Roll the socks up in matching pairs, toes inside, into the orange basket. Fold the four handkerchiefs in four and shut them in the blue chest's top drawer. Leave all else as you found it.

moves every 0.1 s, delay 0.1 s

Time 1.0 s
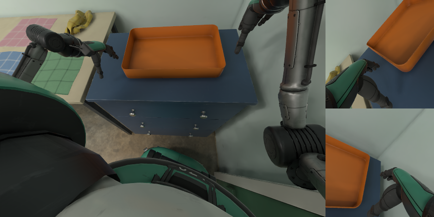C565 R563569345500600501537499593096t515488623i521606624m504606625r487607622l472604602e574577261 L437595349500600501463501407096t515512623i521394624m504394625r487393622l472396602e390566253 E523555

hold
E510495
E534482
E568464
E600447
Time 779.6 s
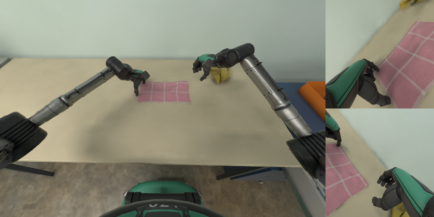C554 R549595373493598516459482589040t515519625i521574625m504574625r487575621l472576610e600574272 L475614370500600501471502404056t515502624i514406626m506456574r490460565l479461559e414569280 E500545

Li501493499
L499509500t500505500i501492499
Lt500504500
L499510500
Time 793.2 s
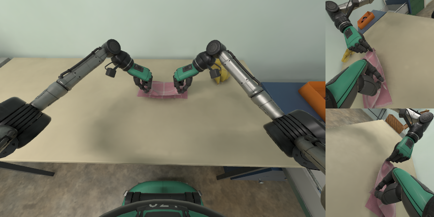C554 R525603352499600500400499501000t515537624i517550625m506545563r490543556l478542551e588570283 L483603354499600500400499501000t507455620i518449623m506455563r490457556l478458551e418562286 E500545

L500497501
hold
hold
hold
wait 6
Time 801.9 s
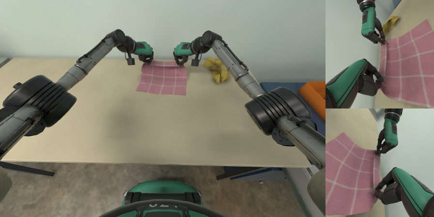C554 R526596399500592538410484540000t515537624i517550625m506545563r490543556l478542551e573562294 L484597401500592538409516461000t507454620i518449623m506455563r489457556l478458551e436555296 E500545

R501514511505505502500 L500514510505496498500
R501514510505504502500 L499513510505496499500
R500508506 L499509507503497499500
hold
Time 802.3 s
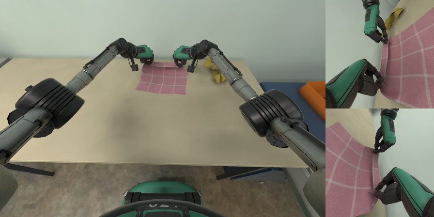C554 R526602404500589546413477545000t515537624i517550625m506545563r490543556l478542551e570563293 L484603406500589546413522457000t507454620i518449623m506455563r489457556l478458551e440557296 E500545

hold
hold
hold
hold
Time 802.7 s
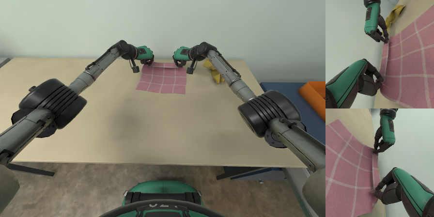C554 R526603405501588547414477545000t515537624i517550625m506545563r490543556l478542551e570564293 L484604407500589547413523456000t507454620i518449623m506455563r489457556l478458551e441557296 E500545

R500492496498500500500 L500492497499502501500
R499485493496499499500 L499484494497504501500
R498481491496499499500 L498480492496504501500
R498481490496499499500 L499481492495504501500
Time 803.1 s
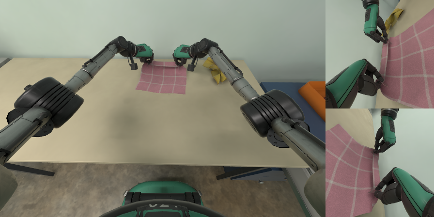C554 R526600403501590544413479545000t515537624i517550625m506545563r490543556l478542551e571563293 L483601406500589545412521458000t507454620i518449623m506455563r489457556l478458551e439556296 E500545

R498482490495499499500e508492502 L499481492495505502500
R498483491494498499500e506490503 L499482492495505502500
R498488488493497498500 L499488489494505503500
R497493484492497497500 L499494486492506503500
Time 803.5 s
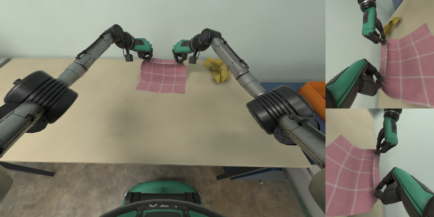C554 R525593398502593537412484544000t515537624i517550625m506545563r490543556l478542551e574560294 L483593402501593538408516463000t507455620i518449623m506455563r489457556l478458551e437553297 E500545

R497496483491497497500 L499496485491507504500
R498497483490496497500 L499496484491507505500t511484494
R498496483490496497500 L500497484491507505500
R497497483491496497500 L499497484491507504500i503517492
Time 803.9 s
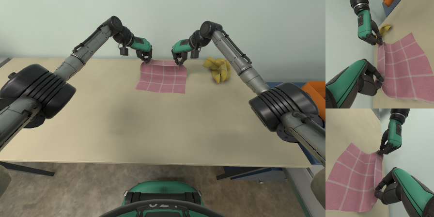C554 R524591392504596527409492542000t515537624i517550625m506545563r490543556l478542551e575559294 L482592396498596528405507470000t507454620i518449623m506455563r489457556l478458551e438549298 E500545

R497502482492496497500 L499502484492507504500
R498508483493496497500 L499508484494507504500
R498511483494496497500 L500510484495508504500
R498511483494495497500 L499510484495508504500t511483493
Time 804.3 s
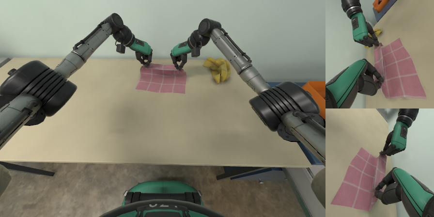C554 R523592384508598516407501537000t515537624i517550625m506545563r490543556l478542551e575558295 L482593389495598517402499480000t506455621i517450623m506455563r489457556l478458551e439548299 E500545

R498510483494495498500 L499511484494507504500
R498510483495496498500 L499511484495507504500
R499511485495497497500 L500511485496506504500
R499511487496498497500 L500511488497504504500i503517491
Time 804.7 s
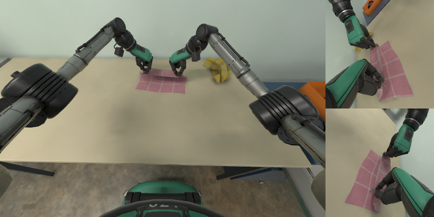C554 R523598376511599508405508530000t515537624i517550625m506545563r490543556l478542551e576560293 L482598381490599511401491493000t506455621i517450623m506455563r489457556l478458551e439549298 E500545

R498510489496499497500 L500510489497503503500e497501499
R499511489496499497500 L500511489497502503500
R499510489497498497500 L500510489497502504500
R499510490497499497500 L500510490497503504500
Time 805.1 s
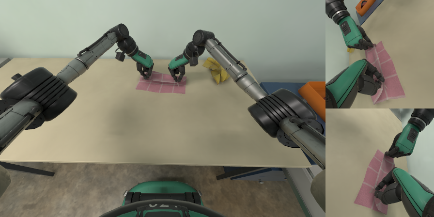C554 R522602372515599503405513527000t514537624i517550625m506545563r490543556l478542551e576562293 L482602377486599508401487497000t507454621i519450623m506455563r489457556l478458551e437551297 E500545

R499506494 L500506493
hold
R500500499
hold
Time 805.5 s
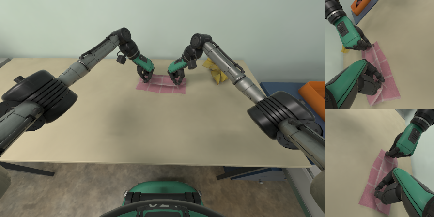C554 R522605369518598501405517526000t514537624i517550625m506545563r490543556l478542551e576563292 L481605374483598505401483500000t507454621i519450623m506455563r489457556l478458551e437552297 E500545

hold
R500499500
L500499500
hold
L500499500
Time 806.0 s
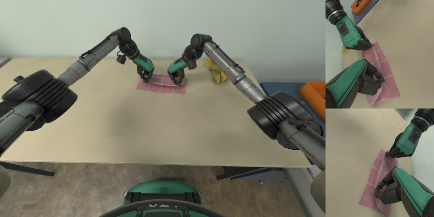C554 R522605369518598501405517526000t514537624i517550625m506545563r490543556l478542551e576563292 L481605374483598505401483500000t507454621i519450623m506455563r489457556l478458551e437552297 E500545

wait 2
R500503499499496501500 L501504499499500500500
R500507498497492501500 L501508498497500499500
R500509498496491501500 L501510498496500499500
R499509498497491502500 L500510499497500499500
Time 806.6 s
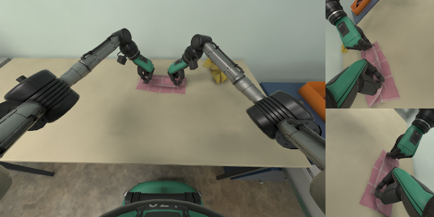C554 R522606368517599500404516521000t514537624i517550625m506545563r490543556l478542551e575563293 L482607374484599504401484500000t507454621i519450623m506455563r489457556l478458551e439552297 E500545

R500509498498494504500 L500508499498500497500
R500507499500496506500 L500507498499500494500
R499507499501498507500 L500506498500500493500
R500507499501498506500 L500506499500500493500
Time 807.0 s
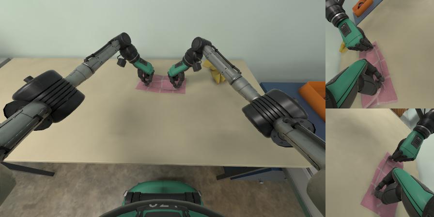C554 R522610368513599498401513511000t514537624i517550625m506545563r490543556l478542551e573563293 L482610373487599500401487501000t507454621i519450623m506455563r489457556l478458551e441553297 E500545

R500504499501499504500 L500504499
L500501500
hold
hold
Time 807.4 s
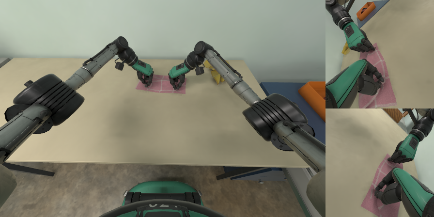C554 R521612368505600500401505509000t514537624i517550625m506545563r490543556l478542551e574565292 L482613373495600500400495501000t507454621i519450623m506455563r489457556l478458551e440555297 E500545

hold
Rt504526489i505474487 L499500499500500499500i501516492
R501500500499500501500t503517494i503484493m500500502r500499502l500499501 L498500499t509493497i500507496m500501502r500500502l500501501
R502500499t501498498i499505499m500499507r500499504l500499503 L498500500t508511502i497490501m500500506r501503504l501501503
R502499499t501486500i498523501m500499507r500499506l501497506 L498500500t508523504i496479503m500501510r500502508l501503506
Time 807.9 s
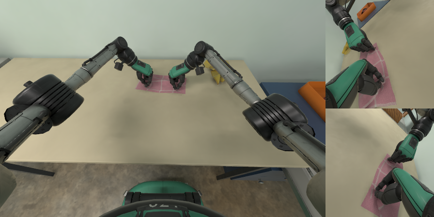C554 R521612368505600499401505509000t514537624i517551625m506545563r490542556l478541551e574565292 L482613373495600500400495501000t507455621i519450623m506455564r490457557l478458551e440555297 E500545

R502499499t501483501i499522500m500500506r500499504l501498507 L498499500500500499500t509525504i497476503m500501508r500501507l501502507
R502499500501500501500t500486501i499517500m500501504 L498499499i498485501
R502500499t500495500i500504499m500500502r500500502 L498500499t500505500i499495500m500500502r500500502
R503500499m500500502r500500502 L498500500
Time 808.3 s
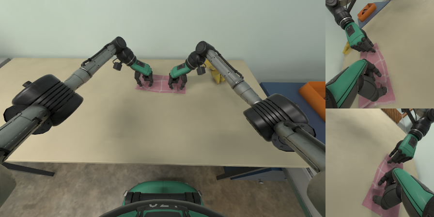C554 R522612367504600499400504509021t515522625i515572625m506544572r490541562l479539559e574565291 L481612373496600500400496501021t516478624i515428625m506457573r490460565l479461559e439555296 E500545

R503499499r500500502 L498500500500500499500i500501500
R502499500499500501500r500500502 L498499500
R502500500m500500501 L497500500
R502499500r500499501 L497499500
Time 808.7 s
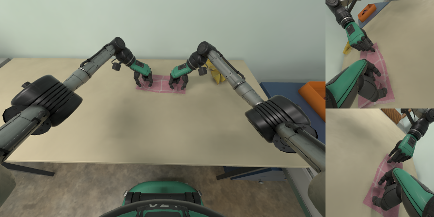C554 R523612367503600499400503509022t515521624i515573625m506544573r490541565l479539559e575566291 L480613373497600500400497501022t515479624i515427625m506457574r490460566l479461559e439555296 E500545

R503499499 L498499500500500499500
R502499499501500501500 L498499499
R502500499 L498500499
R502499499500500501500t500498500i500502500 L498499500t500502500i500499500
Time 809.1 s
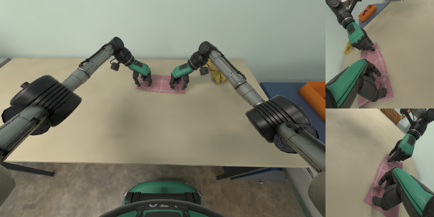C554 R524612367502600499400502509022t515521624i515573625m506544574r490540566l479539559e576566291 L479612373498600500400498501022t515479624i515427625m506457574r490460566l479461559e438555296 E500545

R503494499 L497494500500500499500
R504489499 L497489499i500499500
R504486499500500501500 L497487499500500499500
R503486498 L497486499
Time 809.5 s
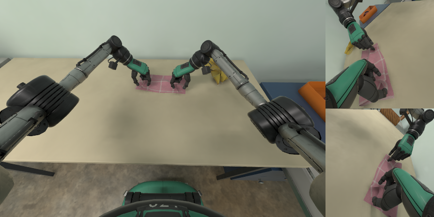C554 R525610367501600500400501509024t515520624i515574625m506544574r490540566l479539559e577566290 L478611373499600500400499501024t515480624i515426625m506457574r490460566l479461559e436555296 E500545

R503486499 L496486499500500499500
R503487499500500501500 L497487499
R502491499 L498492500
L499497500
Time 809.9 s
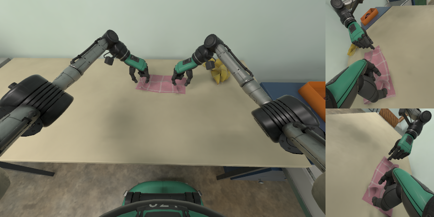C554 R526605366500600500400500509025t515520624i515574625m506544574r490540566l479539559e579565290 L477605372500600500400500501024t515481624i515426625m506457574r490460566l479461559e434554296 E500545

hold
hold
R499502501502500497500 L501501501503499502500
R498503501504500494500 L502503502507498503500
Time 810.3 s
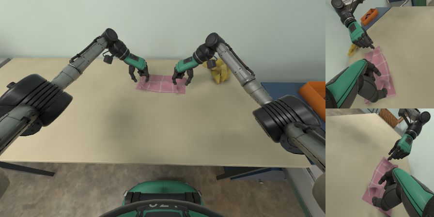C554 R527603366500600500400500509025t515520624i515574625m506544574r490540566l479539559e580565290 L477604373500600501400500501024t515481624i515426625m506457574r490460566l479461559e434554296 E500545

R497504501504500493500 L503505502508497504500
R497505501504500494500e502498501 L502505503508497505500
R496504502505501494500 L503505503508498505500
R498504502505501493500 L503505503508498504500
